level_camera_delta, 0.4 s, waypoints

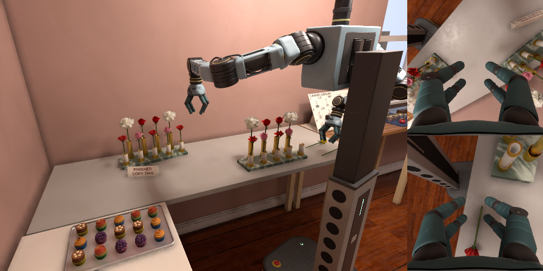R 700 529 1289, -34 90 -28, -55 6 84, 32, tips 19 -24 131, 19 24 131, -19 24 131, -19 -24 131. L -41 306 1166, 0 100 0, -95 0 32, 35, tips 18 25 131, 19 -26 131, -19 -25 131, -19 26 131. Base. Camera 1442, -1 35 94, 100 3 0

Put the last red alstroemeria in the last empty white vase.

R556516540495527522501t500499500i500500500m500500500r500499501 L500500500500500500501t500501500i500500500m500500500r500500500 B500500500
